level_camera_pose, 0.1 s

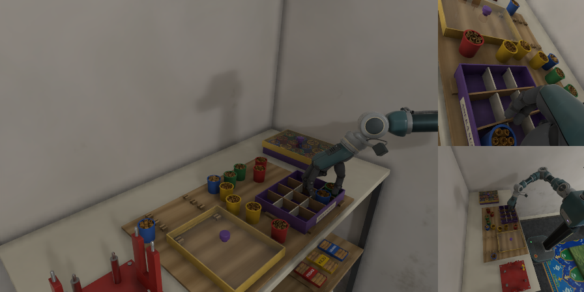R 305 492 753, 0 100 -2, -100 0 1, 52, tips 15 14 125, 24 80 126, 6 80 126, -10 41 61, -22 40 56. Base. Camera 1412, 1 43 90, 100 -2 0
R576623438500600498400500501052t500500500i500500500m500500500r500500500l500500500 B500500500

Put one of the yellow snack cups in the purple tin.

R569617437500600498400500501053i500501500r500500502l500500501
